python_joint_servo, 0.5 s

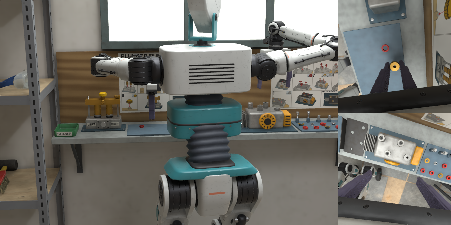R joints 13 100 7 122 -70 102 -147, 311 -401 221, 0 0 -100, 0 -100 0, 128. L joints 86 29 -91 87 -93 87 -40, 507 135 57, 0 0 -100, 99 -13 0, 27. Torso joints 327. Base. Camera -1679 457 631, 95 -18 -25, -19 -98 -1
right.servo_j([0.231, 1.749, 0.124, 2.124, -1.229, 1.775, -2.563])
right.gripper.move(0.128)
left.servo_j([1.509, 0.513, -1.594, 1.515, -1.620, 1.517, -0.697])
left.gripper.move(0.027)
torso.move(0.327)
base.move(0.000, 0.000, 0.000)

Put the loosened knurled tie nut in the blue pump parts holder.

left.servo_j([1.486, 0.511, -1.605, 1.509, -1.641, 1.491, -0.698])
left.gripper.move(0.000)
